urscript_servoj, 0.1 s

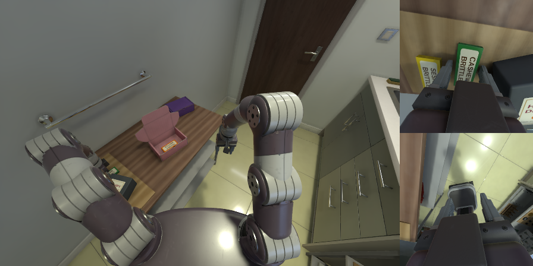R joints -9 36 -10 118 0 36 9, 440 -128 140, 1 0 -100, -1 -100 0, 64. L joints 49 42 25 80 0 33 -87, 353 523 22, 0 -1 -100, -61 -79 0, 64. Torso joints 682. Base. Head 0 48. Camera 21 2 756, 67 0 -74, 0 -100 0
servoj([-0.1542, 0.6266, -0.1805, 2.0605, 0.0040, 0.6248, 0.1561]) # right
rq_move(81) # right
servoj([0.8536, 0.7350, 0.4282, 1.3974, 0.0080, 0.5826, -1.5152]) # left
rq_move(81) # left
set_torso([0.682])
set_base([0.000, 0.000, 0.0000])
set_head([0.0009, 0.8388])

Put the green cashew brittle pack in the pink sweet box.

rq_move(132) # left
set_base([0.000, 0.000, -0.0002])
